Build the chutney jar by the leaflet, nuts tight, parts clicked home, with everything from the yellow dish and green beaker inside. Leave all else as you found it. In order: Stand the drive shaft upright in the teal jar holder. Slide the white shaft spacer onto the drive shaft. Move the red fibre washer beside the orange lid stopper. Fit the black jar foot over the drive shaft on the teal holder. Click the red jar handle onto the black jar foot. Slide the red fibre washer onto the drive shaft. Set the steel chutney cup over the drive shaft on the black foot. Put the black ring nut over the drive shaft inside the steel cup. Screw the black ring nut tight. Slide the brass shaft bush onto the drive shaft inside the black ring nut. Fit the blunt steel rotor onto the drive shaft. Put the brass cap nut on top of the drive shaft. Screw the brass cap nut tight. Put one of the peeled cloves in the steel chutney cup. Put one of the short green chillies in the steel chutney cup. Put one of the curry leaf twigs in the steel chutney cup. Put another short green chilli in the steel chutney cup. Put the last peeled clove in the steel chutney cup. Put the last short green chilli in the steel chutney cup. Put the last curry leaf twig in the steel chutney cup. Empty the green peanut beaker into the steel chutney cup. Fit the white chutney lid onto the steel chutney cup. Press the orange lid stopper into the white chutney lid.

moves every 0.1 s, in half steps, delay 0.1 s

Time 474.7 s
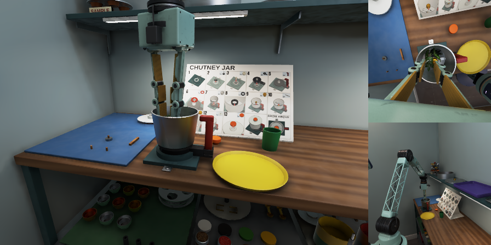C518 R489532375500600500586500449032e548377300

hold
hold
hold
hold
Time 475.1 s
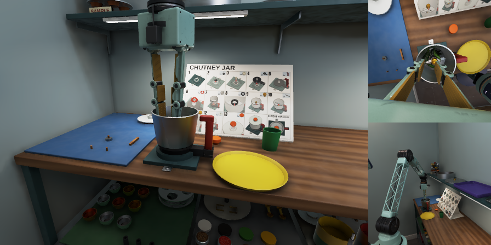C518 R489531375500600500586500449038e548377300

R500488500
R504474498498502501530
R519458490500506504500
R535454481499512509500
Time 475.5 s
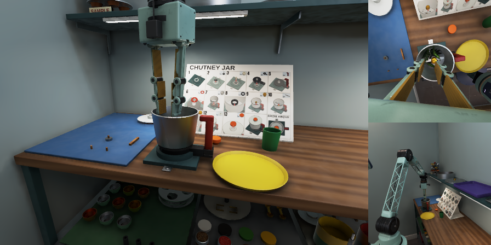C518 R490528375500600500585500448038e549376299

R558460467499522513500
R576476459498528516500
R585482455499530518500
R586482453500532520500
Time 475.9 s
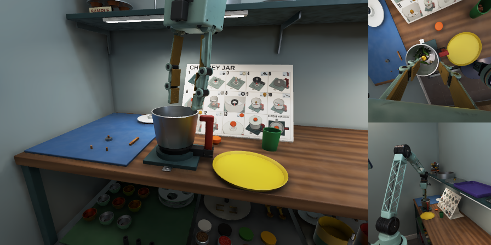C518 R504521367489599501575509434068e563367290

R585486455497532519500
R585488460496530517500
R584494473494530518500
R583502485494530518500
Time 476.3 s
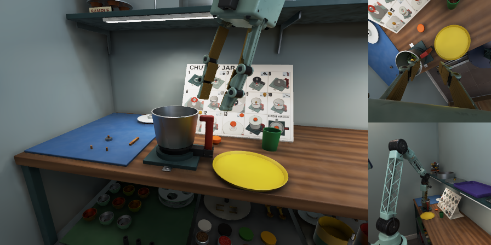C518 R524518358472596506552521417068e584357274

R581514503493530518500
R581522516490530517500
R580528529490528517500
R575534538492526516500
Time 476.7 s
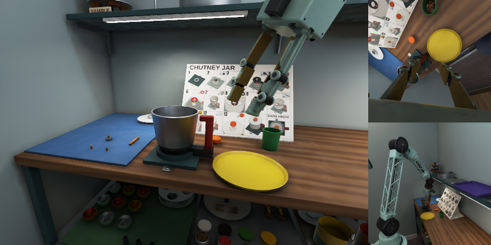C518 R540521359460591509531522408068e592356274

R575540544490528517500
R576542546488528518500
R578540547488528518500
R578540547488526518500
